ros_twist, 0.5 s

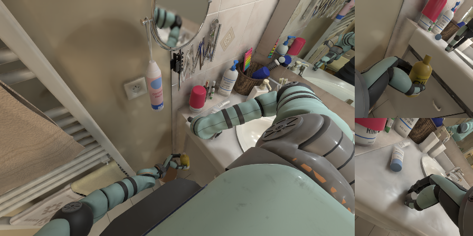R 253 -386 827, 0 0 -100, -11 -99 0, 16, tips 14 25 104, 20 52 105, 5 54 105. L 244 -220 746, -56 -77 -29, -83 50 25, 27, tips 15 -17 104, 18 -57 105, 4 -57 105. Camera 74 -44 1456, 47 -34 -82, -56 -83 2

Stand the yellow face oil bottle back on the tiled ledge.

right_twist: {linear: {x: 0.000, y: 0.008, z: 0.055}, angular: {x: 0.03, y: -0.08, z: -0.17}}
right_gripper: {position: 0.058}
right_thumb: {thumb_x: -0.003, thumb_y: -0.040, thumb_z: 0.000}
right_index: {index_x: 0.000, index_y: 0.042, index_z: 0.000}
right_middle: {middle_x: 0.000, middle_y: 0.039, middle_z: 0.000}
left_twist: {linear: {x: 0.000, y: 0.000, z: 0.000}, angular: {x: 0.00, y: 0.00, z: 0.00}}
left_gripper: {position: 0.012}
left_thumb: {thumb_x: 0.000, thumb_y: 0.000, thumb_z: 0.000}
left_index: {index_x: 0.000, index_y: 0.000, index_z: 0.000}
left_middle: {middle_x: 0.000, middle_y: 0.000, middle_z: 0.000}
